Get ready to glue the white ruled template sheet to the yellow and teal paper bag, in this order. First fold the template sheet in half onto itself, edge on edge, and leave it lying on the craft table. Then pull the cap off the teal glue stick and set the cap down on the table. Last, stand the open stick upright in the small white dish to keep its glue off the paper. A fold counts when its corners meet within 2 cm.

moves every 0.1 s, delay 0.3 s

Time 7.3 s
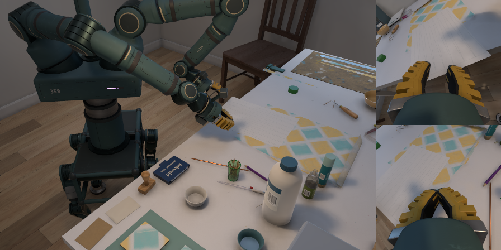C537 R533658469577563505506500400000e425581465 L531669523573549452432555453033e540575534

R461491491500504498500 L495510503521515473500e500531536
R451488490500505497500 L497514501526516468500e498536540
R449488490500504497500 L502517499526515467500e495534537
R449488490500504498500 L509515494521511474500e494524528
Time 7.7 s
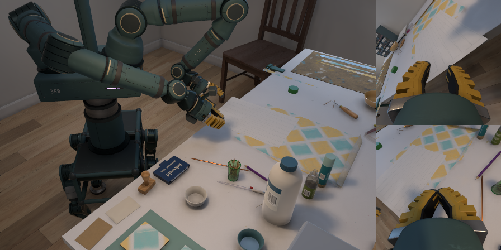C537 R525655467579562502503500400000e411588454 L529671524576541449440575472033e541582542

R449489490501505498500 L515509490511505487500e496506519
R460492493 L513503491e498496510
R480497496 L507500495501501500500e499495504
R496500500500500500500
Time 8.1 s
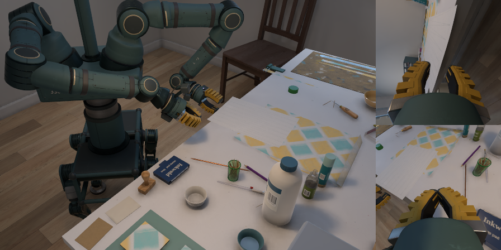C537 R504650462581558496496499400000e387593442 L530677524579525445477597511033e539595556

L501500500500500500500
L499500500
hold
L500501501500500500466
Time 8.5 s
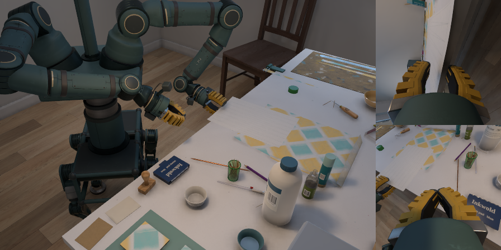C537 R493647461582557494493500400000e376594440 L533677521579524444480597514033e539594559

hold
L500500500
hold
hold
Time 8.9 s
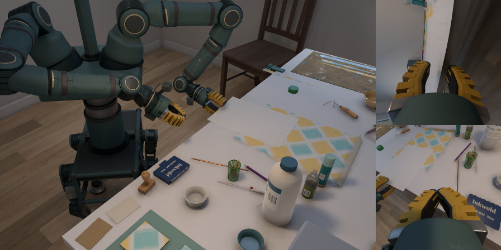C537 R493647461582557494493500400000e376594440 L533678521580524444480597514033e539594559

hold
hold
hold
hold
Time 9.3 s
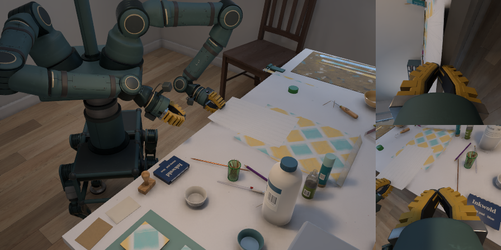C537 R493648461582557494493500400000e376594440 L533678521580524444480597514000e539594559

Re501500500 L502481498501501502500e499476506
L505463495503502504500e498450502
L511456489507504508500e496425486
L516459481511506512500e489412473
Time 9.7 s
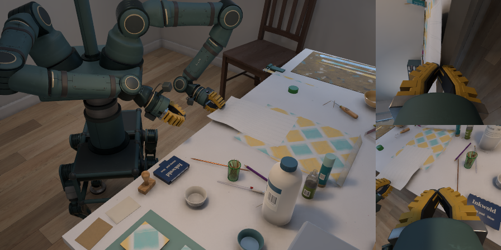C537 R493648461582557494493500400000e376594440 L533678521580524444480597514000e539594559

R500500499 L520461478513507514500
L520463479514507515500
L520462478515508516500
L520461477515509516500
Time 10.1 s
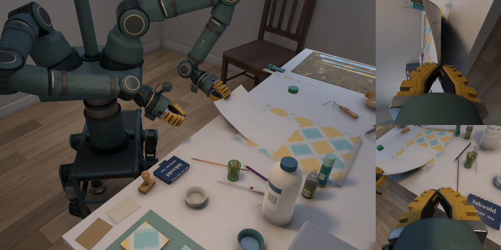C537 R493648461582557494493500400000e376594440 L538661517573538443471592525000e536566555

L518462478516510514500e445437477
L514467482515511511500e454455484
L508473486514512508500
L507476488513513507500
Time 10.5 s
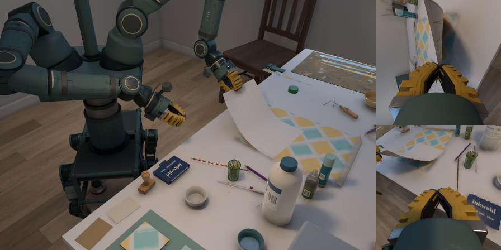C537 R493648461582557494493500400000e376594440 L546646507556563446456577546000e519531542

L506480490511512505500
L504485493509510502500
L502490495507509501500
L501490495506509502500
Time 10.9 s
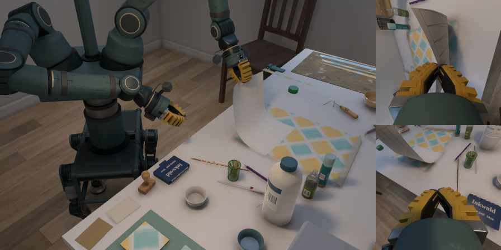C537 R493648461582557494493500400000e376594440 L550633500537580453457560567000e503516538

L500490494506509502500
L500489494507509501500
L500490494507509501500
L500488494508511501500
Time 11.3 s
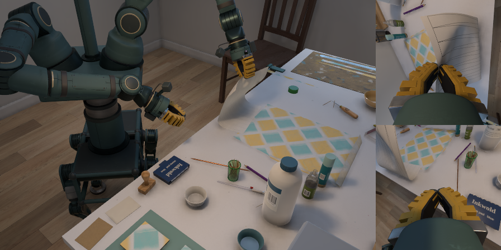C537 R493648461582557494493500400000e376594440 L552628498529586457466551579000e498513538

L499487494509514502500
L499485493510516501500
L499484493511517501500
L498481492513522501500
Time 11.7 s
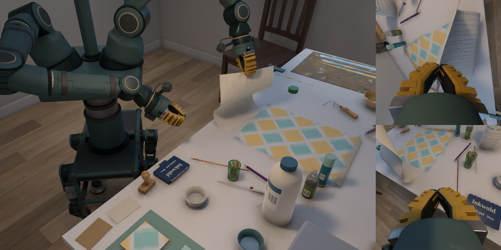C537 R493648461582557494493500400000e376594440 L552623495523590463477542588000e495511536

L496477490516528500500
L496472488519533500500
L496472487519533500500
L496471487520534500500
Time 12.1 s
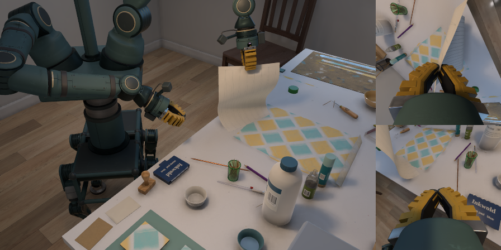C537 R493648461582557494493500400000e376594440 L551616492513595473501528596000e493510535

L496472487519534500500
L497480491514524500500e500500491
hold
L499498499502503500500
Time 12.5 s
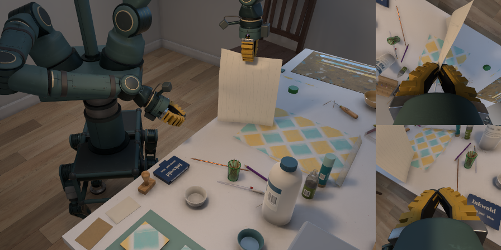C537 R493648461582557494493500400000e376594440 L549604487505600496546502589000e491509533

hold
L500500500
hold
hold
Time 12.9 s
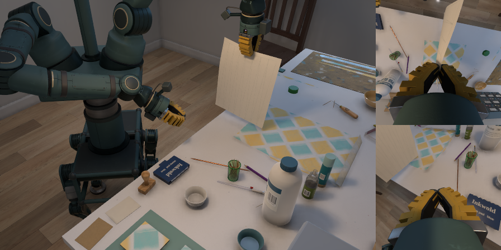C537 R493648461582557494493500400000e376594440 L549599485506600507564491576000e491509531

hold
hold
hold
hold
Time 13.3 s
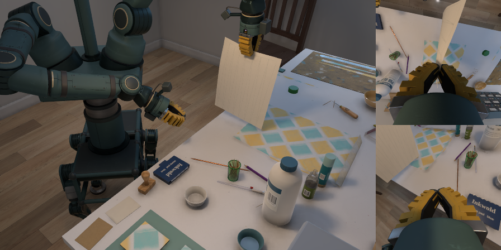C537 R493648461582557494493500400000e376594440 L549599485506600507564491576000e491509531

hold
hold
hold
hold
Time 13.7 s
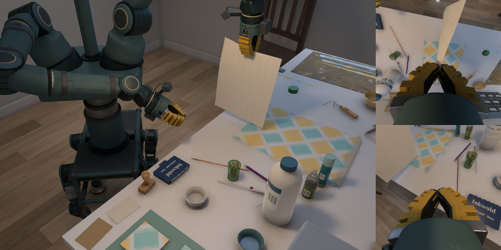C537 R493648461582557494493500400000e376594440 L549599485506600507564491576000e491509531

hold
hold
hold
hold
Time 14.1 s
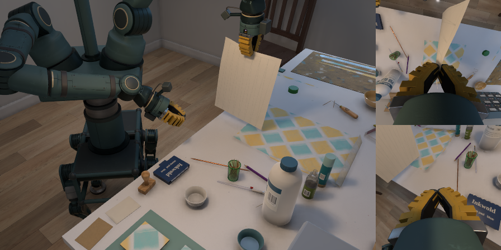C537 R493648461582557494493500400000e376594440 L549599485506600507564491576000e491509531

hold
hold
hold
hold
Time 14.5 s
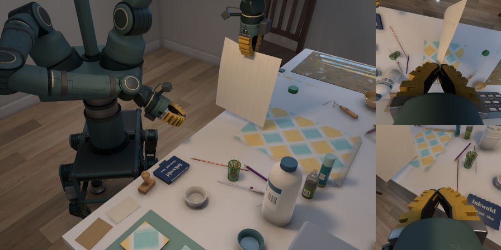C537 R493648461582557494493500400000e376594440 L549599485506600507564491576000e491509531

hold
hold
hold
hold
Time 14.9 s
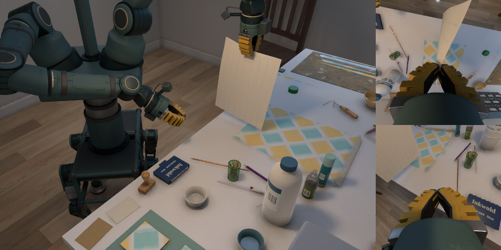C537 R493648461582557494493500400000e376594440 L549599485506600507564491576000e491509531

hold
hold
hold
hold
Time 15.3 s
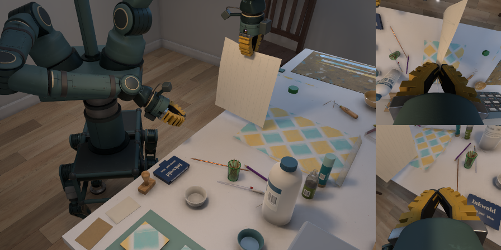C537 R493648461582557494493500400000e376594440 L549599485506600507564491576000e491509531

hold
hold
hold
hold
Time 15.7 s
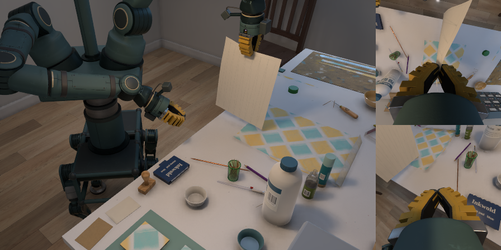C537 R493648461582557494493500400000e376594440 L549599485506600507564491576000e491509531

hold
hold
hold
hold
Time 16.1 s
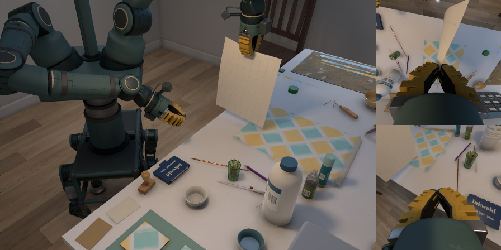C537 R493648461582557494493500400000e376594440 L549599485506600507564491576000e491509531

hold
hold
hold
hold
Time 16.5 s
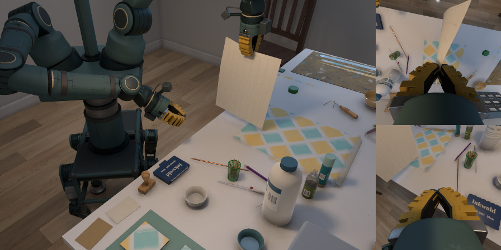C537 R493648461582557494493500400000e376594440 L549599485506600507564491576000e491509531

hold
hold
hold
hold
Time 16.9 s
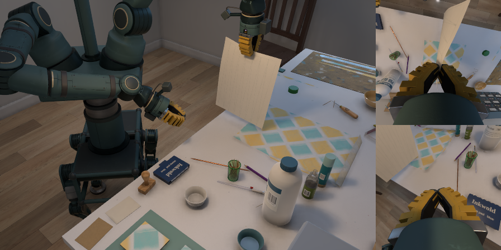C537 R493648461582557494493500400000e376594440 L549599485506600507564491576000e491509531

hold
hold
hold
hold
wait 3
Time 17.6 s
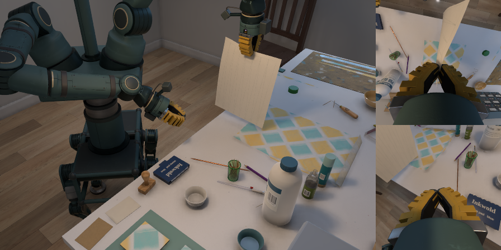C537 R493648461582557494493500400000e376594440 L549599485506600507564491576000e491509531

hold
hold
hold
hold
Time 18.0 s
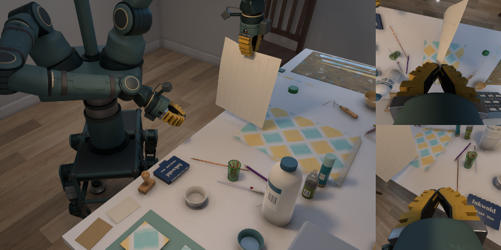C537 R493648461582557494493500400000e376594440 L549599485506600507564491576000e491509531

hold
hold
hold
hold
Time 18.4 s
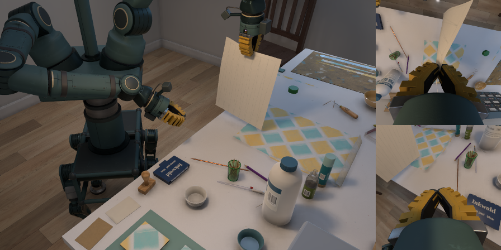C537 R493648461582557494493500400000e376594440 L549599485506600507564491576000e491509531

hold
hold
hold
hold
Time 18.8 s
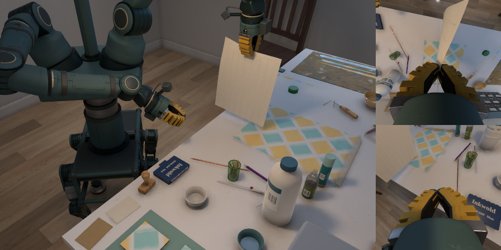C537 R493648461582557494493500400000e376594440 L549599485506600507564491576000e491509531

hold
hold
hold
hold
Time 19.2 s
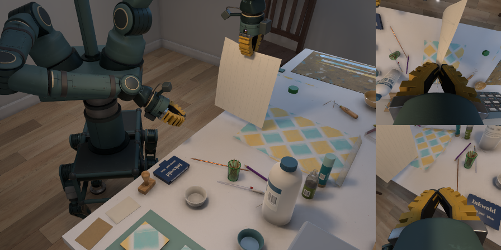C537 R493648461582557494493500400000e376594440 L549599485506600507564491576000e491509531

hold
hold
hold
L500501500499501497500
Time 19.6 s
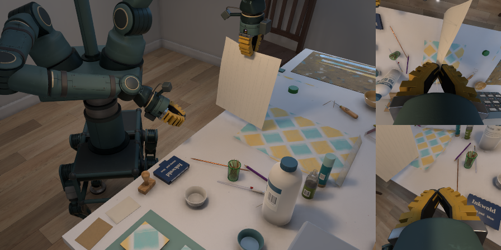C537 R493648461582557494493500400000e376594440 L549599485506600507564491576000e491509531

L499503499498501493500
L496509495503501487500
L491515489509501484500
L484521479510501486500
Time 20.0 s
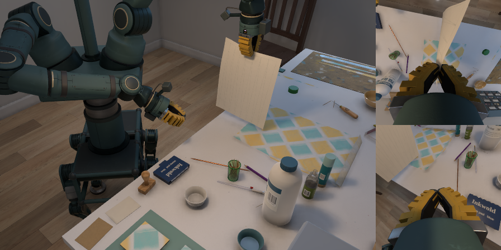C537 R493648461582557494493500400000e376594440 L549599485509599506564490576000e491509532

L478525472508501491500
L474526469506500495500
L473527468503500497500
L474530469499500500500
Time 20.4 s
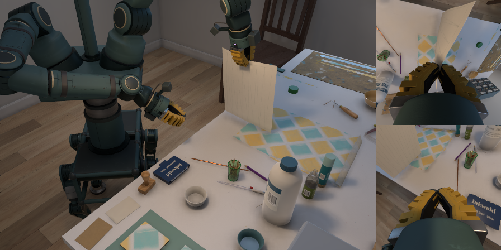C537 R493648461582557494493500400000e376594440 L544606478527595516562470573000e491509529

L477534473495500504500
L479539475491500508500
L481539478488500511500
L485541483482500515500
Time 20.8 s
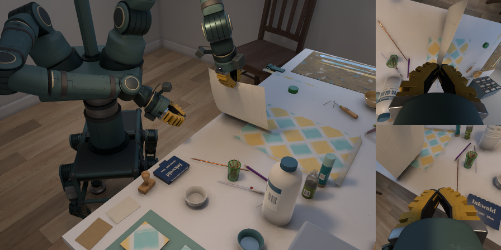C537 R493647461582557494493500400000e376594440 L533618466530594518561467572000e496514517

L489540489478500519500
L497530497478500518500
L503520503480500516500e526515523
L506514506482500514500e528516529
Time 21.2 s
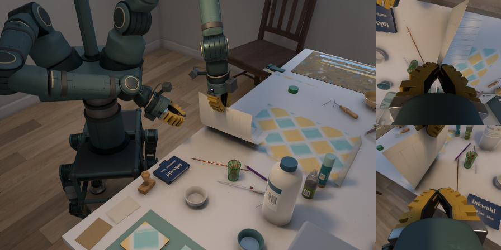C537 R493648461582557494493500400000e376594440 L525635457512599499564493576000e502521509

L506512507483500514500e531521534
L507512507483500514500e533527540
L508512507483500514500e533533544
L507511508483500514500e531537545
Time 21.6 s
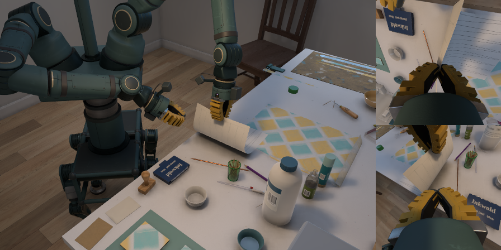C537 R493647461582557494493500400000e376594440 L526644458490596472562528573000e513528517

R510502505500502500500 L509514511480500517500e532549552
R525506511500505500500 L512519515474500521500e533570564
R535508516500507500500 L519522520470499524500
R537507517500508500500 L523524525469499526500
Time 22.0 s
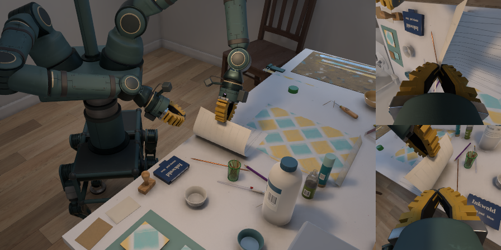C537 R493647461582557494493500400000e376594440 L528649461471582451553556563000e526540533

R535507517500508500500 L525523530472500523500
R535507517500508500500 L526523534477500519500
R535508517500507500500 L527521534484500513500
R535507517500507500500e539507522 L527519533491500508500
